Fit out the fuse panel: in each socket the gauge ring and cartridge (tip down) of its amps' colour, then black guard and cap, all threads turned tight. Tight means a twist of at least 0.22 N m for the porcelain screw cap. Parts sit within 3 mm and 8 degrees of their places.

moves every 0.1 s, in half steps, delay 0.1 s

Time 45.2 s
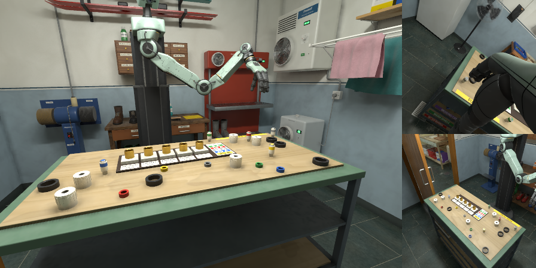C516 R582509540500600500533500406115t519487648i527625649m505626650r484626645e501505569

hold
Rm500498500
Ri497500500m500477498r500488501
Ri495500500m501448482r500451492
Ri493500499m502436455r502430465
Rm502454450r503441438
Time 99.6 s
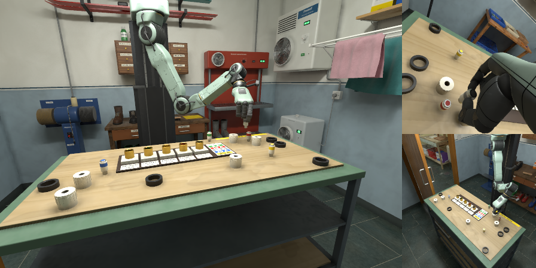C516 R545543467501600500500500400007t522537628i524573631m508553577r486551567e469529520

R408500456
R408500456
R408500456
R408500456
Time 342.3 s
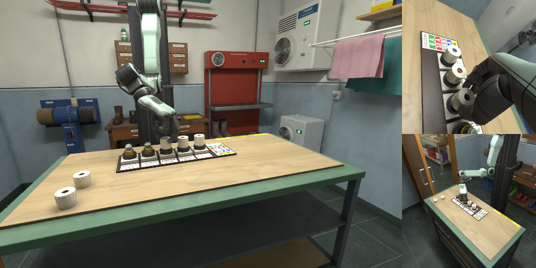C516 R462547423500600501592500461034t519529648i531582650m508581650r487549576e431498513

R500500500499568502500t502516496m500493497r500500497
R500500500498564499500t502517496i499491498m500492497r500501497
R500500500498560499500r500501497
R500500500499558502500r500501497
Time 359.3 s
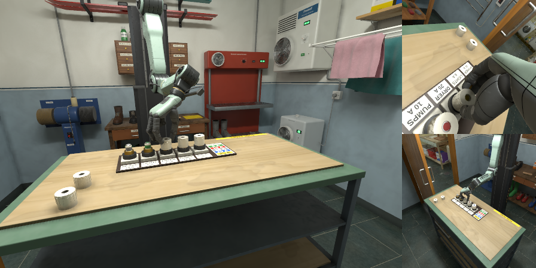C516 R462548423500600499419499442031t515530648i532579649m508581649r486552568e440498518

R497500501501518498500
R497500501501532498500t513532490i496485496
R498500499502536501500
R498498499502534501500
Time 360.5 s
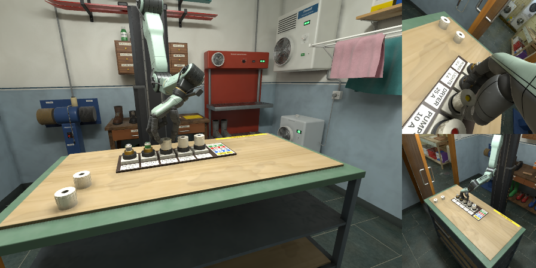C516 R462548422500600499407499464033t513529648i532579650m508582650r486552568e444497511

R498500503501504498500i499501500
R498500503501502498500t501500500i499501500m500501500
Rt501498500i500503500m500503500
R500500500500496500500t503494500i500508500m500507500r500498503
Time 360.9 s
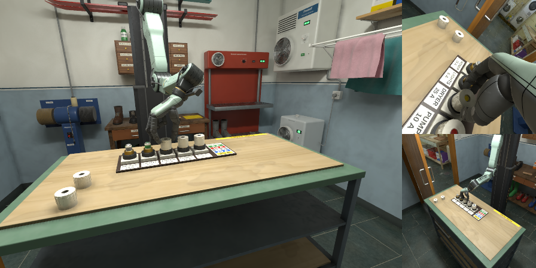C516 R462547423500600500406500465037t513527648i531582650m508584649r486552568e444496511

R500498500t505491500i499512500m500509500r500497507
R498486496500498500500t505493500m500509500r500497508
R492474486m500505500r500499507
R477472464500498500500t502499500i500501500m500501500r500499505
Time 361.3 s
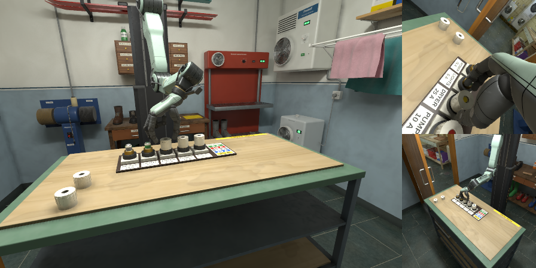C516 R461545422500600499407500463056t518519648i530593650m508594650r487549575e444497511

R462476443502494501500
R453486429502484501500t501500500r500500502
R451494425500474500500
R452498431498468499500
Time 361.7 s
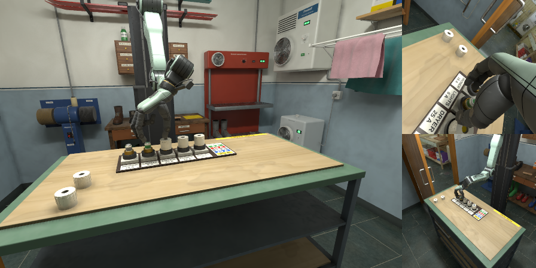C516 R453541409500600501411500455057t519518648i531594650m508594650r487548579e444495505

R457498438497466501500
R461500440497464501500
R461500440497464501500
R461500440497466501500
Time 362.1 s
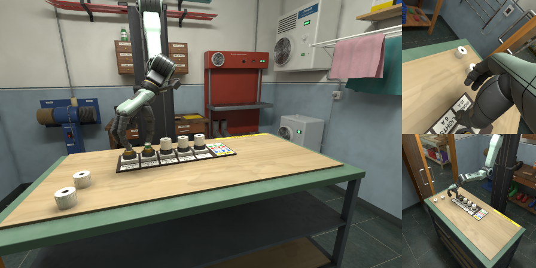C516 R443541395500600501426501433057t519518648i531594650m508594650r487549579e440494501

R462502438498466499500
R461502440498464499500
R461498440497464501500
R461500440497466501500
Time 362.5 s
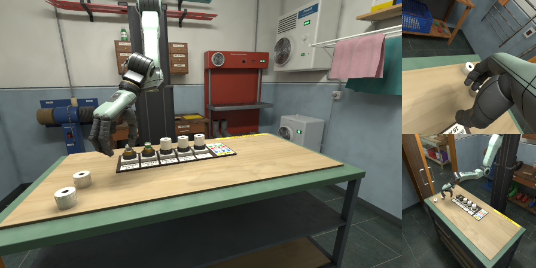C516 R434541381500600501446501416057t519518648i531594650m508594650r487549580e436492495

R461500440498466499500
R461500440498466499500
R459500439498466499500
R458504434498466499500
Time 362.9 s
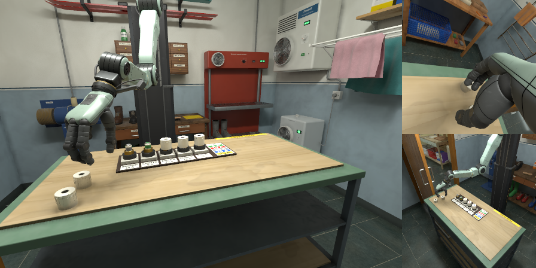C516 R426541368500600501470501405057t519518648i531594650m508594650r487549580e431488485

R455510430498468499500
R460520437497478501500
R467530449497490501500
R479534465498496499500
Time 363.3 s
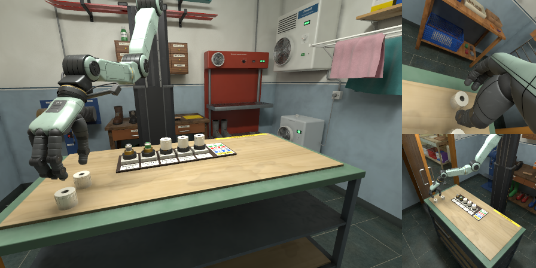C516 R416544354500600501489501401057t519518648i531594650m508594650r487549580e424479470

R491528483
R498522496
hold
hold
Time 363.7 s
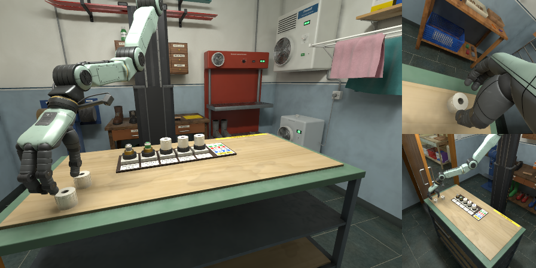C516 R414550350500600500491500400057t519518648i531594650m508594650r487549580e422472463

hold
hold
hold
R500510500t500503500i500497500m500497500
R500520500t500504500i500498500m500499500
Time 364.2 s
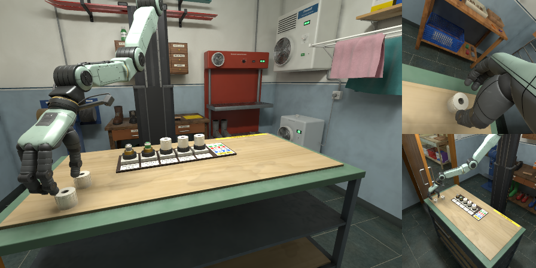C516 R414550350500600500490500400057t519518648i531594650m508594650r487549580e422473464

R500528500t501513499i500494499m500494499r500500498
R500530500t500502500i500498500m500498500r500500501
R500524500t500505500i500496500m500497500r500500499
R500514500t500495501i500501501m500501501r500500501
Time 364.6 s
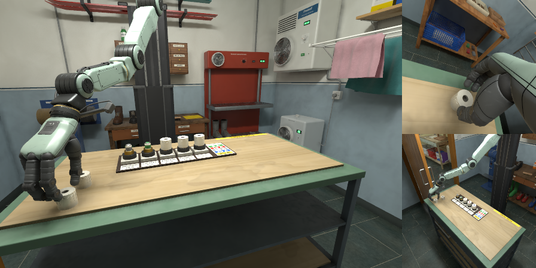C516 R414556350500600500490500400043t520527648i531589649m508589649r487549579e422470461

R502508501i500501500
hold
R500498500t500499500
hold
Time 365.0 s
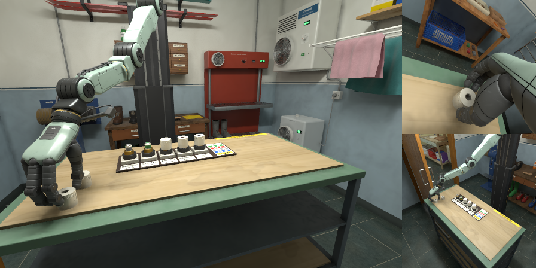C516 R414558350500600500490500400048t520522649i531590650m508590650r487549580e422469460

Rt500503500i500499500m500498500
Rt500506500i500495500m500495500
Rm500495500
Rt500505500i500495500m500495500
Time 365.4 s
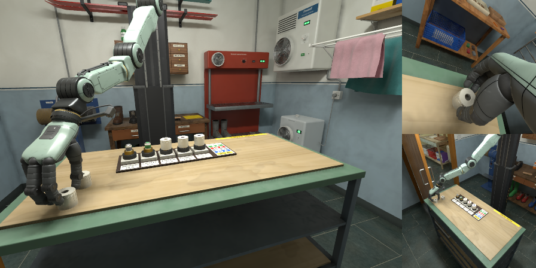C516 R414558350500600500490500400042t520526649i531587650m508587650r487549580e422469460

Rt500504500i500495500m500495500
Rt500499500m500495500
Ri500499500m500500499
Rt500508498i500498499m500497498r500500499
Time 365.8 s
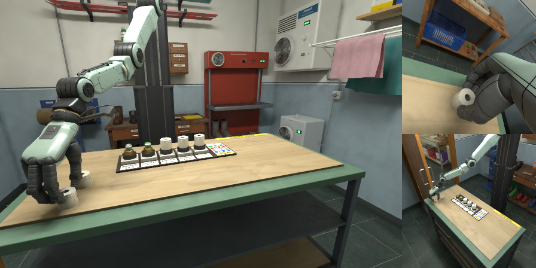C516 R414558350500600500490500400036t520527649i531582650m508583650r487549580e422469460

Rt501516497i499495499m500495498r500500496
Rt501520495i499492498m500492498
R500496500t501518496r500500496
R500482500i499491498m500491497r500500497
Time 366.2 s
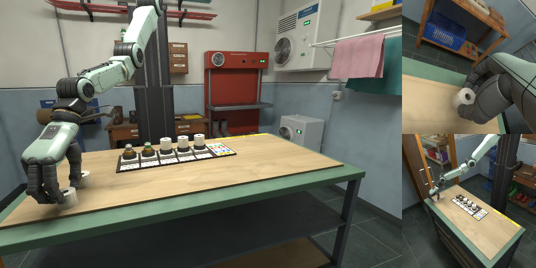C516 R414558350500600500490500400033t520531648i531582650m508583650r487549576e422469460

R501466503r500500497
R504450509502498501500r500501497
R509440517502494501500
R512438523500492500500r500501497
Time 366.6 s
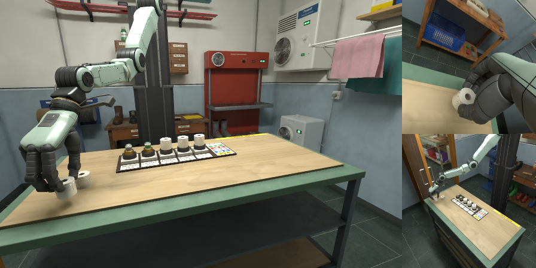C516 R415549351500600500492500400033t520530648i531582650m508583650r487549572e422473464

R517444535500484500500
R521448547500476500500r500501497
R527460562501470498500
R534474573503466499500
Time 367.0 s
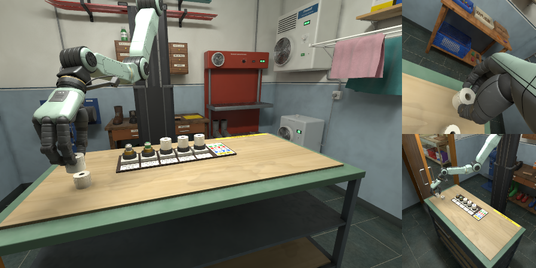C516 R419537360500600499506499400033t520530648i531582650m508583650r487550569e423481474

R537488579503464499500r500501499
R539496580501462498500
R538502582503462499500
R536502581503464499500
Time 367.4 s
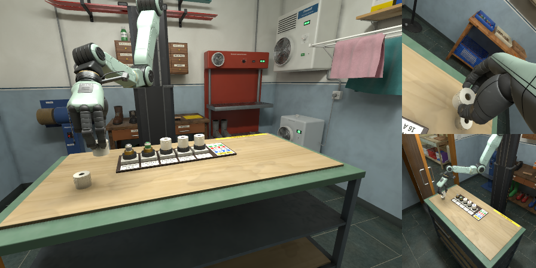C516 R427534377500600499532499405033t520530648i531582650m508583650r486552568e424489487

R537502579501464498500
R539502580503462499500
R538504585503462499500
R539504588503464499500
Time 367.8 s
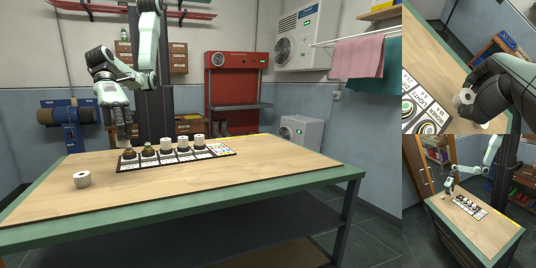C516 R435534395499600499557500418033t520530648i531582650m508583650r486552567e426494499

R540506586503472499500
R539508583501482498500
R531512566
R520514542503496499500
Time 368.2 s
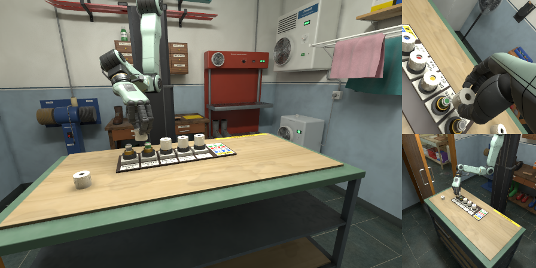C516 R443535414500600499571500429033t520530648i531582650m508583650r486552567e428498513

R510512519
hold
hold
R500500500
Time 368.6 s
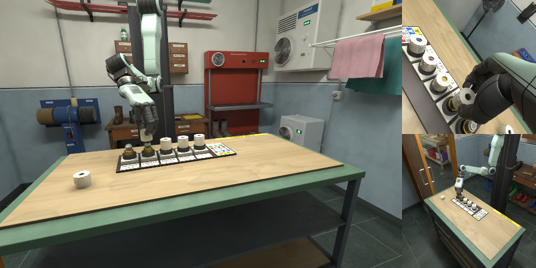C516 R445537418500600500572500430033t520530648i531582650m508583650r486552567e429499519

hold
hold
R503512499
R503526499
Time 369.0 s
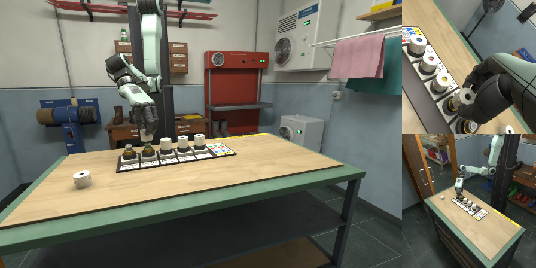C516 R445538418500600500572500430033t520530648i531582650m508583650r486552567e429499519

R502532501
R502532501
R500526500
R500516500
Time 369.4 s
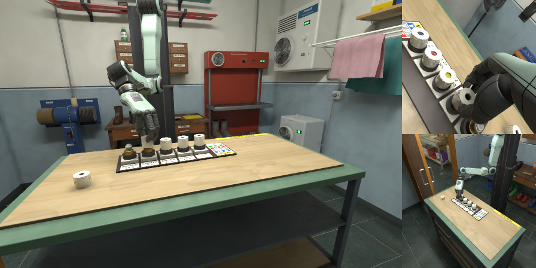C516 R446545418500600501572500430033t520530648i531582650m508583650r486552567e429499520

R500508500t502517496
hold
hold
R500502500500514500500
R500502500500530500500
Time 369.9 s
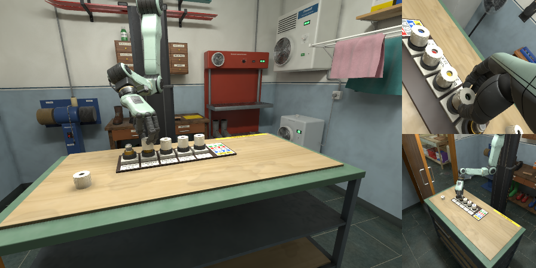C516 R446546418500600500572500430033t520530648i531582650m508583649r486552567e429499520

R499502502500544500500
R499502502500556500500
R500502500499558502500
R500502500499556502500
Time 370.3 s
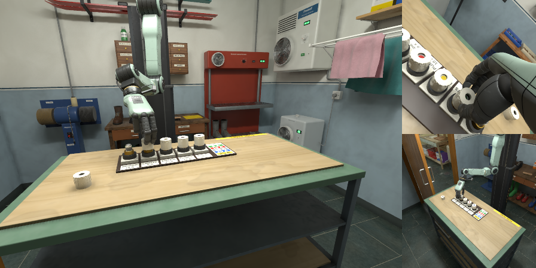C516 R446546418501600500546500411033t520530648i531582650m508583649r486552567e430500527

R500502500500556500500
R500502500500556500500
R500502500499556502500
R498502499499556502500
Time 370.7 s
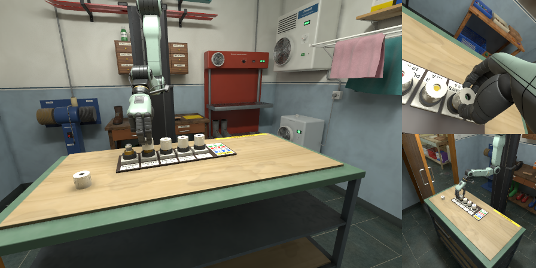C516 R446546418501600500506500400033t520530648i531582650m508583649r486552567e431500532

R498502499500556500500
R498502499500558500500
R498502499502560501500
R498502499502564501500
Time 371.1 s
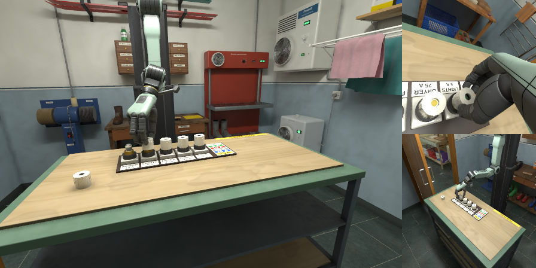C516 R446546418501600500463500407033t520530648i531582650m508582649r486552567e431500530

R498502499502566501500
R498502499502568501500m500493499
R498502499502568501500
R498502499502566501500
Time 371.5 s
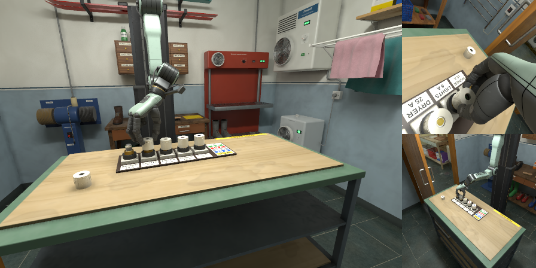C516 R446546418501600499423500437033t521530649i531582650m508582649r486552567e435499520

R498502499502568501500
R498502499502564501500
R498502499503552499500
R498502499503536499500
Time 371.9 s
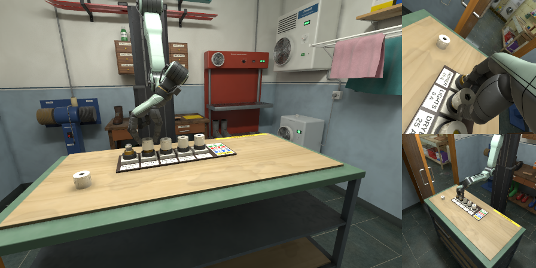C516 R446546417500600499402499482033t520530649i531581650m508582650r486552567e442496507

R497502501503518499500
hold
hold
R500500500500500500500
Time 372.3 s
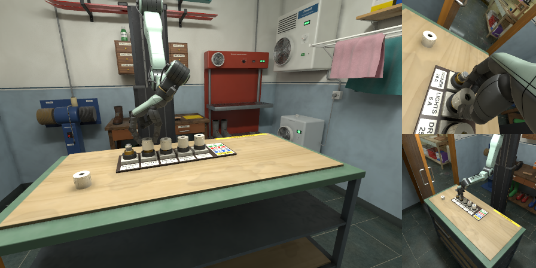C516 R446546417500600500400500499033t520530649i531581650m508582650r486552567e444494501

hold
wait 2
R500500500500500500500
hold
hold
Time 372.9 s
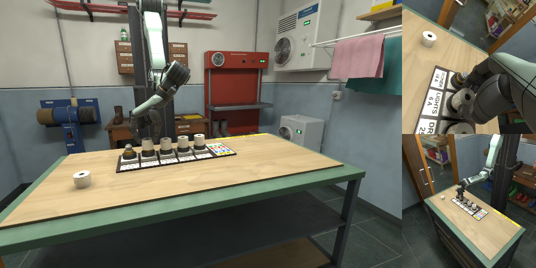C516 R446546417499600500400499500033t520530649i531581650m508582650r486552567e444494501

hold
R497502501500498500500t502514497i499493498m499494498
R497502501501496498500t501505499i500497499m500498499
R497502501501496498500t499500500i500501500m500501500
R497502501500494500500t499500500
R500502500500492500500t499500500i500501500m500501500
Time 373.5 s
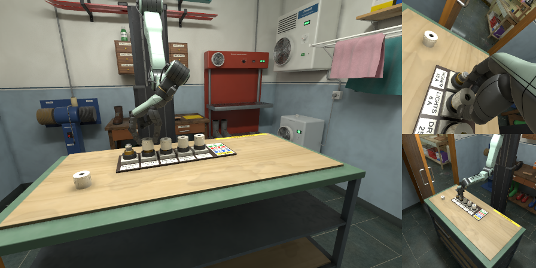C516 R446546417500600500400500497035t520528649i531582649m508583650r486552567e443494502

R500502500500486500500t500500499i500502500m500502500
R500502500500464500500t500498499i500503500m500503500
R499500502500442500500t500495500i500506500m500507500r500499503
R499498502498434499500t499495500m500505500r500498507
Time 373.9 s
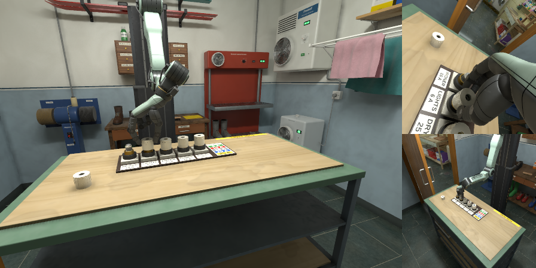C516 R446546417500600500402500482039t520527648i531584650m508585650r486552567e442496506

R499498502498434499500t499497500m500502500r500497508
R500500500498434499500t499500500r500498508
R501500498498432499500t500501500
R500498500498432499500r500500503
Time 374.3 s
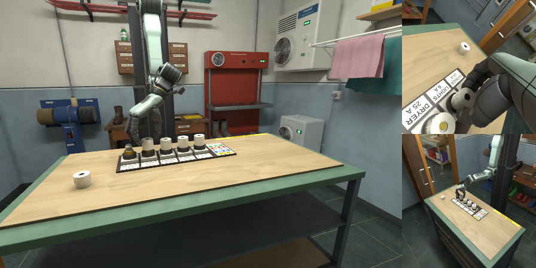C516 R445546417500600501423501436048t519522648i531589650m508589650r487548576e436499520

R500498500498434499500
R500498500498438499500r500500501
R498498499498440499500
R498500499498442499500
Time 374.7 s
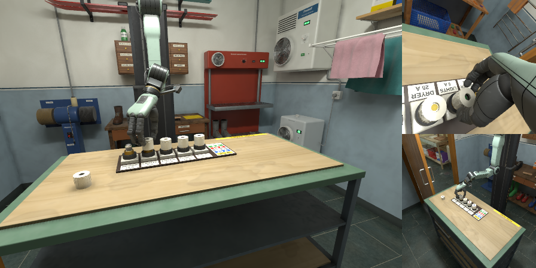C516 R446546417500600501463501407047t520523648i531589650m508589650r487548579e431500529

R500500500498446499500
R500500500498448499500
R500500500500448500500
R498498499500448500500
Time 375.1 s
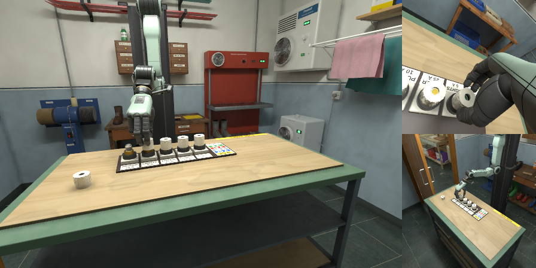C516 R446546417500600500505500400047t520523648i531589650m508589650r487548579e431500532

R498498499500446500500
R498500499500442500500
R500500500500440500500
R500500500500438500500
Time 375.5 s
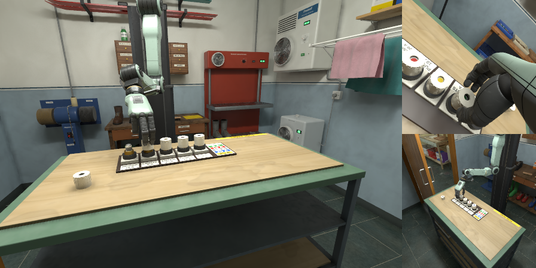C516 R445546417500600500546500411047t520523648i531589650m508589650r487548579e430500527

R500500500501434498500
R498500499503434499500
R498500499502434501500
R500500500502434501500
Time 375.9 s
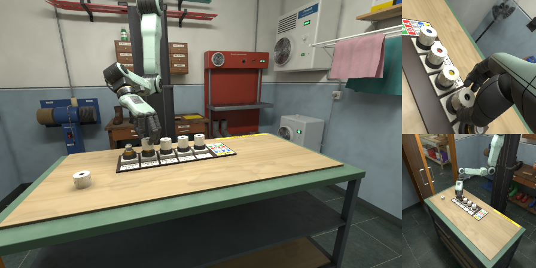C516 R445546417500600500583500444047t520523648i531589650m508589650r487548579e428498515

R500500500502438501500
R500498500502450501500
R500498500503466499500
R500500500501484498500
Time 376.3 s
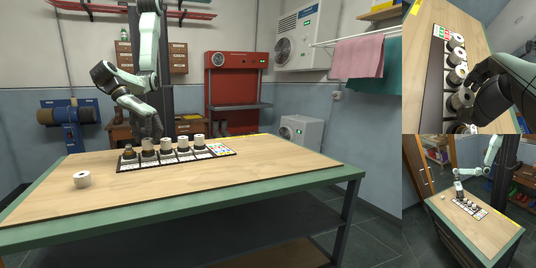C516 R445546417500600499599500486047t520523648i531589650m508589650r487548579e426495501

R500500500500496500500
hold
hold
R500500500500502500500t500503500i500498500m500496499
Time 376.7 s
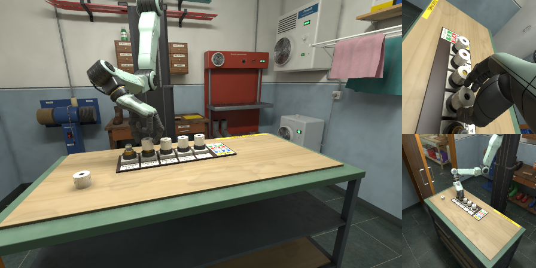C516 R445546417500600500600500494047t520523648i531589650m508589650r487548579e426494499

R500500500500504500500t500504500i500496500m500495499
R500500500500504500500t500504500m500495500
R500500500500504500500t500504500i500496500m500496500
R499500502500504500500i500496500m500496500
